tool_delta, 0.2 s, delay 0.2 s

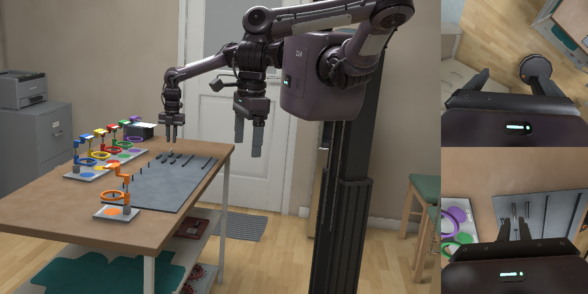R -190 576 2052, 0 100 0, 98 0 -21, 18. L 80 309 1091, 0 100 0, -29 0 96, 110. Base. Camera 661, 1 28 96, 100 -5 0

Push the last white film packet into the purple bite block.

R498499522501499501500 L500500500500500500500
